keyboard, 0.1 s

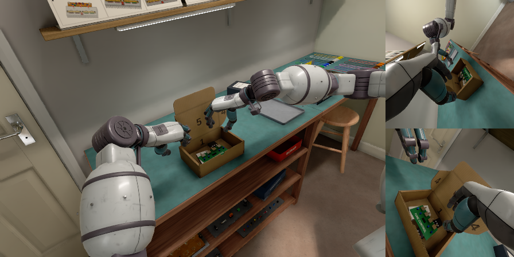R 51 490 723, -19 96 19, -90 -25 37, 42, tips 21 27 153, 30 89 154, 6 90 154. L -112 450 563, 0 85 53, -86 27 -42, 42, tips 21 -27 153, 29 -90 155, 6 -89 154. Base. Camera 1431, -6 56 83, 99 11 0

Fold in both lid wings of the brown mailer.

R> d8 r6 w4 i1 q4
